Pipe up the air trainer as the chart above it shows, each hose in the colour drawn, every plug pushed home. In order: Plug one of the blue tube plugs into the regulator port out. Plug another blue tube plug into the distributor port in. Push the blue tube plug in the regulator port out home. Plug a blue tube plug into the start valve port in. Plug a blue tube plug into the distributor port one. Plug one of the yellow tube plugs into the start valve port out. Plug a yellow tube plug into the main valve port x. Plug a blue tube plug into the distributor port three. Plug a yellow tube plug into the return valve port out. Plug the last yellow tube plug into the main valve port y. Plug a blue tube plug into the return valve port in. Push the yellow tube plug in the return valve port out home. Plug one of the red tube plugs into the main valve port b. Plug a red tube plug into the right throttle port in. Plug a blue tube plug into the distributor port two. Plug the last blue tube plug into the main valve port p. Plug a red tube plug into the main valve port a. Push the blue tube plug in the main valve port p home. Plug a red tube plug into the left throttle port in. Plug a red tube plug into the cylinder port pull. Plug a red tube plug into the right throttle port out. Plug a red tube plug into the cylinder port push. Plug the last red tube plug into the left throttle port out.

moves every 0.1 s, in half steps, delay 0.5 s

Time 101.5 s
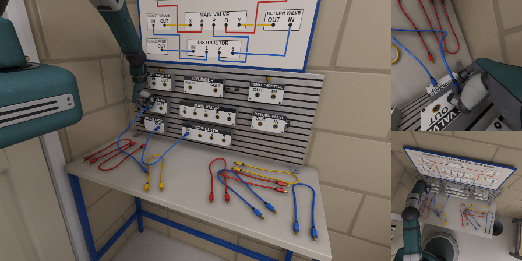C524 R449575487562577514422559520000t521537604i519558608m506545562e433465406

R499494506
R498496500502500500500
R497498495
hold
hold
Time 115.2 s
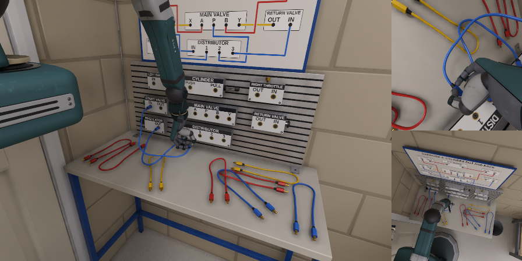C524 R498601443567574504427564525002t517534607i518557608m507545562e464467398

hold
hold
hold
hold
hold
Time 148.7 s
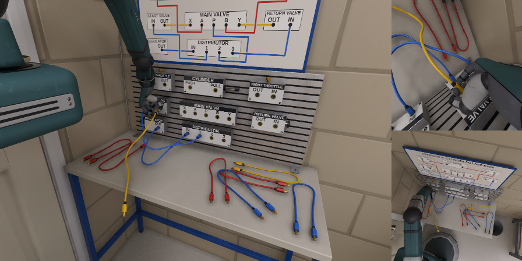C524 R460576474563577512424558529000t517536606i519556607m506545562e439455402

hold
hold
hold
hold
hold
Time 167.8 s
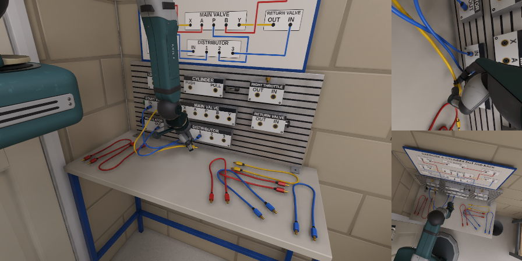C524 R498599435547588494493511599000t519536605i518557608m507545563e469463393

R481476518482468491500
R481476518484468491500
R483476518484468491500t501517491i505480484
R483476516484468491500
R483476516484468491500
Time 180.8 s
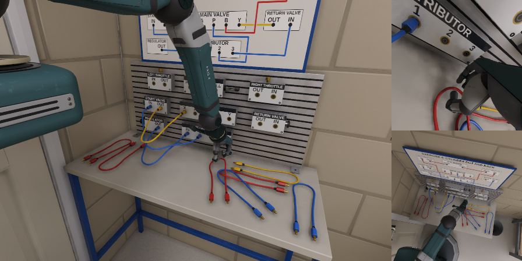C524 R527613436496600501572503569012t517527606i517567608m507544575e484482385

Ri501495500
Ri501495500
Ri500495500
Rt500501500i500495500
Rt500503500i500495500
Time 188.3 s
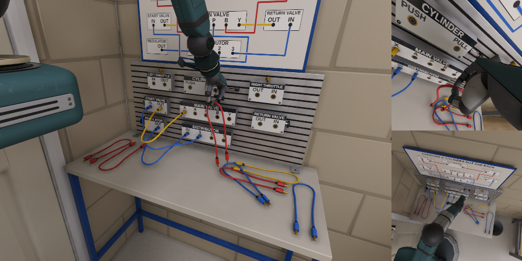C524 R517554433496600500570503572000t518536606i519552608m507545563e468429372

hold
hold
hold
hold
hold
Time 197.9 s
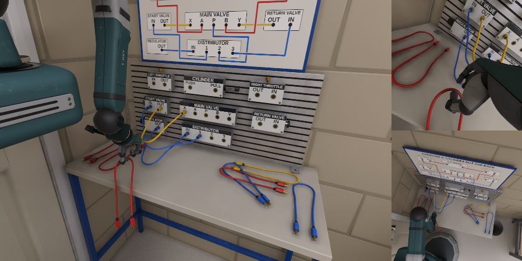C524 R441602417485599508544500590013t517527606i517567608m506543575e444465405

hold
hold
hold
hold
hold
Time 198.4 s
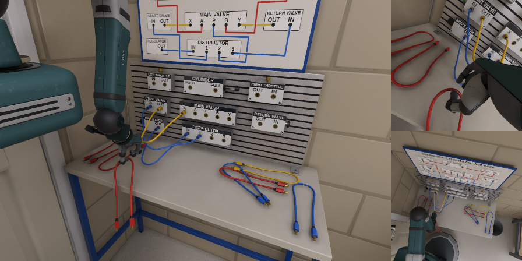C524 R441602417485599508544500590013t517527606i517567608m506543575e444465405

hold
hold
hold
hold
hold
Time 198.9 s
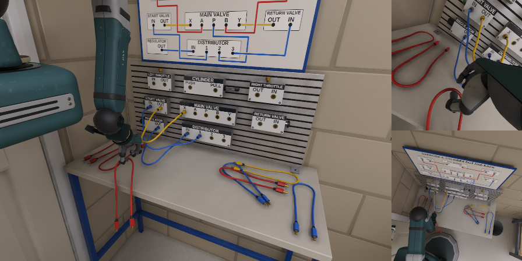C524 R441602417485599508544500590012t517527606i517567608m506543575e444465405

hold
hold
hold
hold
hold
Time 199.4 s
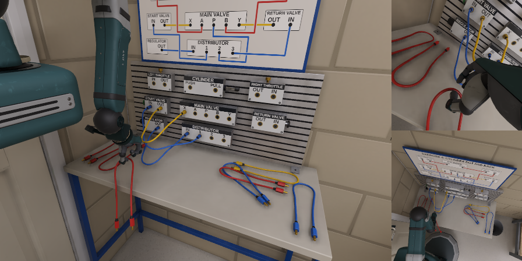C524 R441602417485599508544500590012t517527606i517567608m506543575e444465405

hold
hold
hold
hold
hold
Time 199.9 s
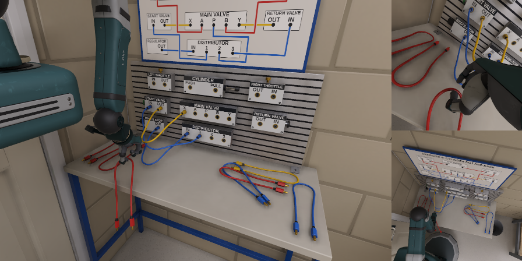C524 R441602417485599508544500590012t517527606i517567608m506543575e444465405

Rt500505500i500495500
hold
Ri500495500
Ri501495500
Ri501495500
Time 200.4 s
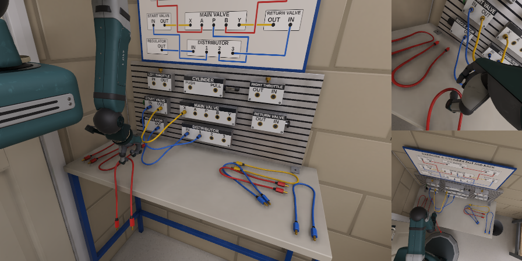C524 R441602417485599508544500590012t517527606i517567608m506543575e444465405

Rt501502500i501495500
Rt500503500i500495500
Rt500504500i500495500
Ri500495500
Rt501504499i501495499
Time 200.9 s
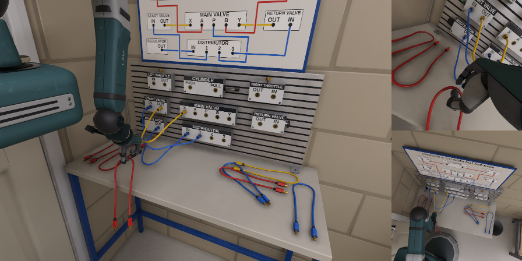C524 R441602417485599508544500590005t517532607i518561608m506543574e444465405

Ri501495499
Rt500504499i501494498
Rt500500499i500498499
Rt501505497i501494497m500500498
Rt501510494i502491494m500500497
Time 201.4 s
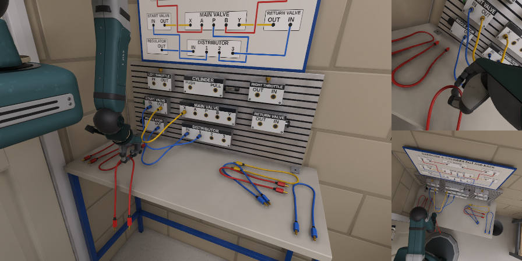C524 R441602417485599508544500590000t517535607i519555609m506543574e444465405

Rt501512494i502489493
Rt501512494m500500497
Rm500500497
Rm500500497
Rm501500497
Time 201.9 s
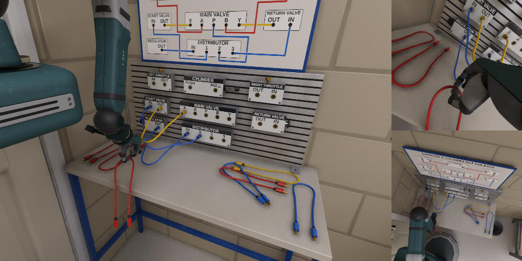C524 R441602417485599508544500590000t518535607i519553609m506543574e444465405

Rm501500497
Rm500500497
Rm500500497
R502498500t501513493i502489492m500500497
R510468500501494494500t502519488i503483487m500501498
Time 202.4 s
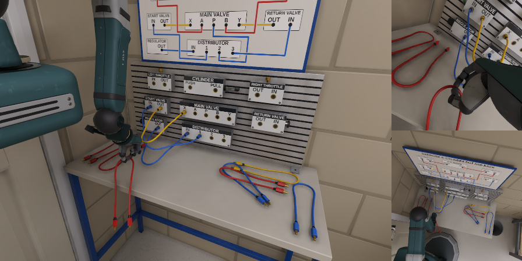C524 R441602417485599508544500590000t518536607i520552608m506543569e444465405

R518430500499484484500t503522486i504481485
R524408497498478478500m500501499
R526404497498478478500
R528406496498480478500
R532408496495480476500
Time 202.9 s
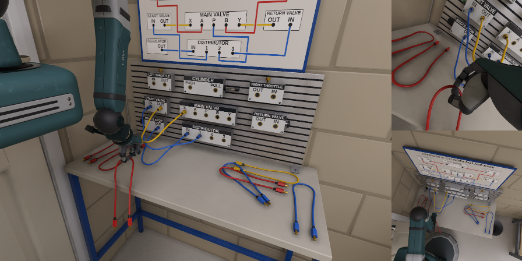C524 R441602417485599507544500590000t518536607i519552608m507544564e444463404

R542414487495482476500
R553422481493486477500
R566436473492494479500
R575448467492498481500
R582460461491502484500
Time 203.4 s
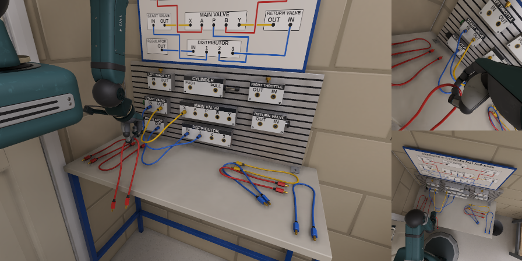C524 R448578416503600505526495596000t518537607i519552608m507545563e445437392

R586464460489504484500
R587464458489504484500
R587466456489504484500
R587466456489504484500
R586466458487502486500
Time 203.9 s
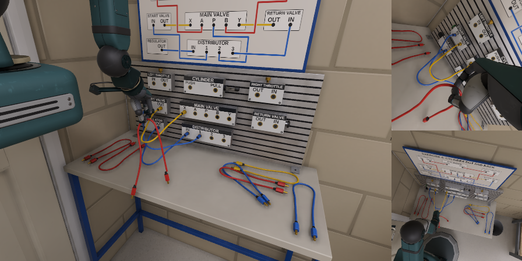C524 R462562411520598501517496598000t518537607i519552608m507545563e449423378

R560476472490502490500
R528490486
R509498494
R504500497
hold
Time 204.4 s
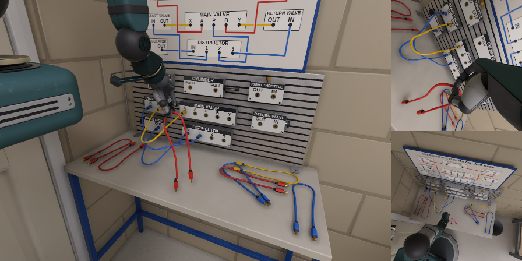C524 R484553400533594491520503598000t518537607i519552608m507545563e454414363

hold
hold
hold
hold
hold
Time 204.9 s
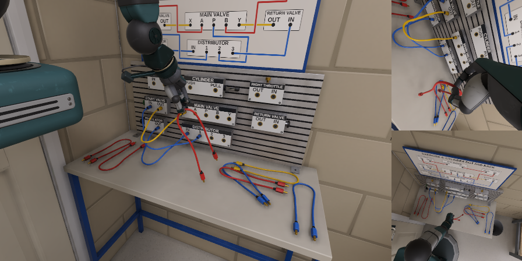C524 R492549397537592486521506598000t518537607i519552608m507545563e455412358

hold
hold
hold
hold
hold
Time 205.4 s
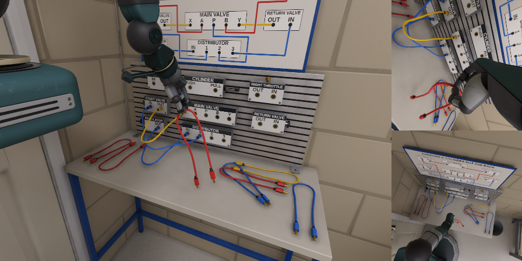C524 R492549396537592486521506598000t518537607i519552608m507545563e455412358

hold
hold
hold
hold
hold
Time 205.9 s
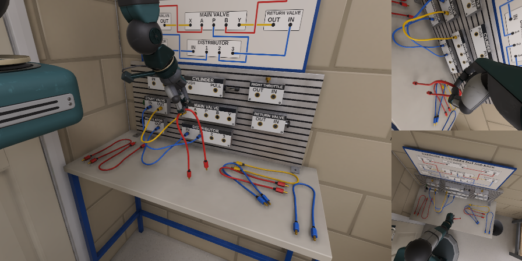C524 R492549397537592486521506598000t518537607i519552608m507545563e455412358

hold
hold
hold
hold
hold
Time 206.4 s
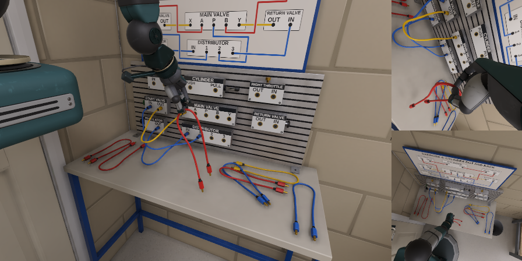C524 R492549397537592486521506598000t518537607i519552608m507545563e455412358

hold
hold
hold
hold
hold
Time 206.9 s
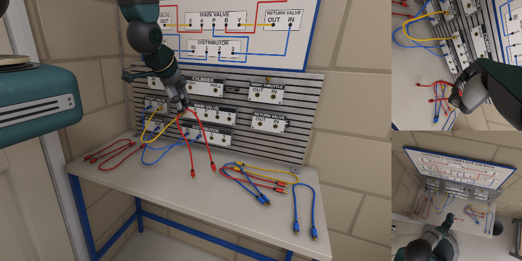C524 R492549397537592486521506598000t518537607i519552608m507545563e455412358

hold
hold
hold
hold
hold
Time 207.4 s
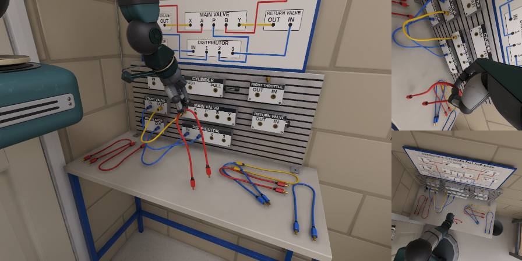C524 R492549397537592486521506598000t518537607i519552608m507545563e455412358

R464516505495494507500
R429534510489488515500
R411542514485486517500
R411544516487484517500
R414548517490484512500
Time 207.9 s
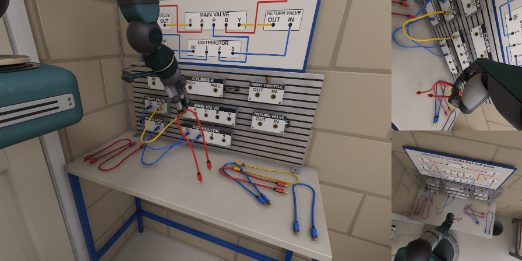C524 R492549397537592486521506598000t518537607i519552608m507545563e455412358

R418556516496484509500
R424568519503484504500
R429576520509486502500
R434578519512486500500
R436578519516486499500
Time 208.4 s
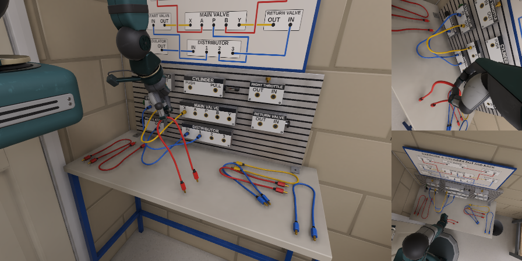C524 R474559399528594481508517598000t518537607i519552608m507545563e452417369

R438580518516486499500
R438580518515486501500
R445576523513488502500
R453574530511488502500
R465568538509490502500
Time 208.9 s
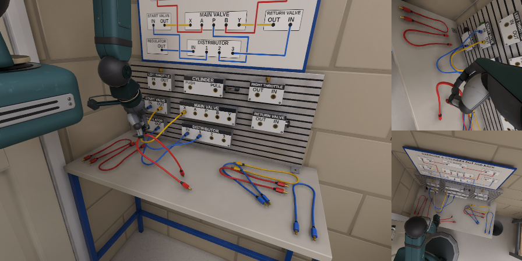C524 R456577404528595489495513599000t518537607i519552608m507545563e449437391

R472564542
R476562544503494504500
R478560545
R479560547501496504500
R480556543
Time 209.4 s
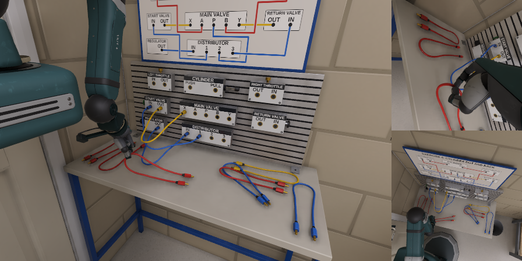C524 R444596409528596502485503599000t518537606i519552608m507545563e442458403

R487534525500498502500
R494512509
hold
hold
hold
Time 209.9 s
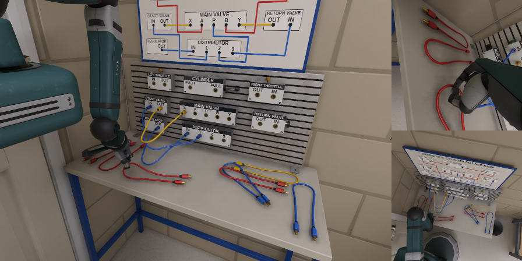C524 R438614422526597505479500598000t518537606i519552608m507545563e435476408

Rt502514491i503488490m500500502
Rt499497498i499506498m500497504
Rt499487499i498520500m500499509
Rt498483501i497523500m500500506
Rt499484502i498519501m500500504
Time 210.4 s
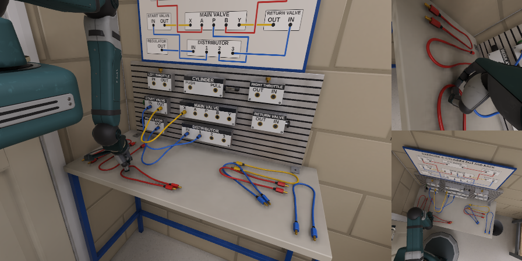C524 R436617425525597505479500598000t518537606i519552608m507545563e435478408

Ri499507500m500500504
Rt500497500
Ri500499500
hold
hold
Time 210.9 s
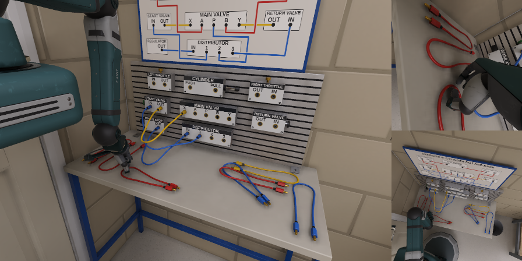C524 R436617425525597505479500598018t517524606i517571607m507543571e435478408

R502474498
R507450493500502500500t499497501i499503500
R520434480500506500500
R536436466500512500500t499496501i499504501
R556452462500518500500t499497501
R575472465500524500500t499497502i499502503
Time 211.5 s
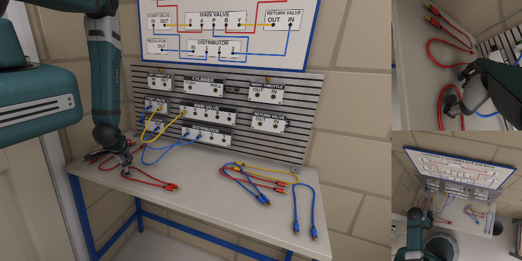C524 R437616424525597505479500598024t517519606i516575607m507543574e435476408

R585490467500528500500
R592498469500530500500t500498503i500502503
R592502469498530500500
R594502469498530500500t500498503i500502503
R594502469500530500500i500501502
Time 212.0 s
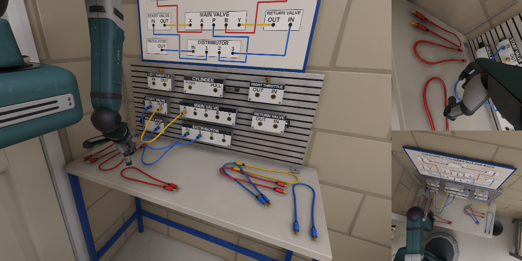C524 R443603419525597504487500599030t516516607i516579608m507543574e441464405

R594504469500530500500t500498503i500502503
R592504469500528500500
R591502467500528500500t500498502i500502502
R593502467500528500500t500499502
R593502467500526500500t500498503i500501503
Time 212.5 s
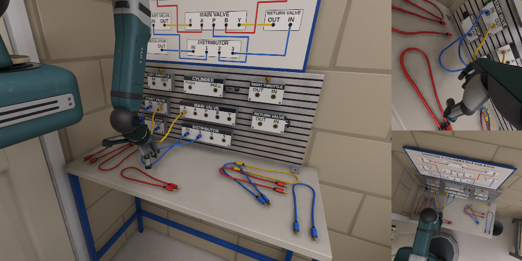C524 R465601410524597497513500599035t515513611i515582612m507543574e460463398

R591502467500526500500
R591502467500524500500t500499502i500501503
R592502469500524500500t500499502
R591502467500522500500t500498503i500502503
R591502467500522500500i500501502
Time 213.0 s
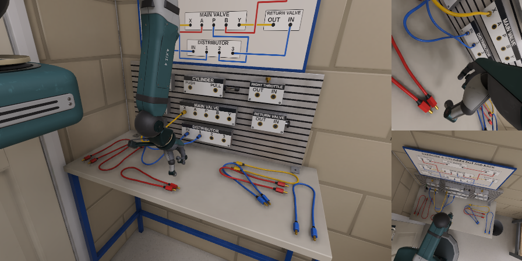C524 R491603402521597491540500592039t515510615i515585616m507543574e480463385

R591502467500522500500t500498503i500502503
R589502468500520500500
R589502468500518500500t500498502i500502502
R591502467500518500500t500498502i500501502
R586500469502516500500
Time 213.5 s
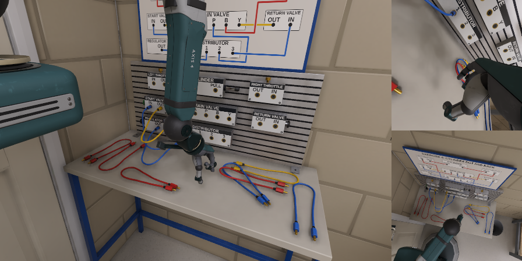C524 R514603394518598487558500581043t515507619i515587620m507543574e491463373

R553500479502510500500
R520500490500504500500
hold
Rt500501500
R500502500
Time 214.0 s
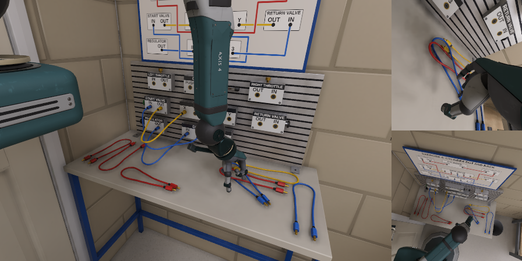C524 R535604387515598485571500571047t515505622i515590623m507543574e497465365

R498518502
R497534505
R499540504
R498538500
R496526499
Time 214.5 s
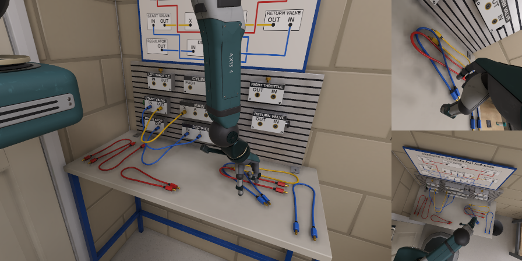C524 R542604384514598485574500567047t515504623i515590624m507543574e499466361

R495512497
R489504488
R486502478500502500500
R481500475500504500500t499500500
R480500471i500499500
